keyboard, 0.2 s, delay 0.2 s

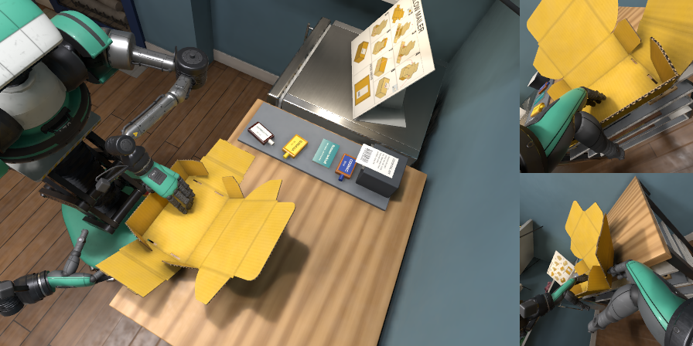R -343 810 221, 44 2 90, 86 26 -43, 96, tips 15 -12 123, 20 105 124, 4 107 125, -12 107 121, -28 104 102. L -213 859 371, 2 100 0, -89 2 46, 96, tips 15 12 123, 21 -106 124, 4 -107 125, -13 -107 122, -28 -105 102. Base. Camera 1724, 6 87 48, 100 -6 0

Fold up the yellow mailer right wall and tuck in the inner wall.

R> d29 r7 s26 k3 q4 l4 x1 index 2 0 1 L> d5 s1 thumb 0 -2 1
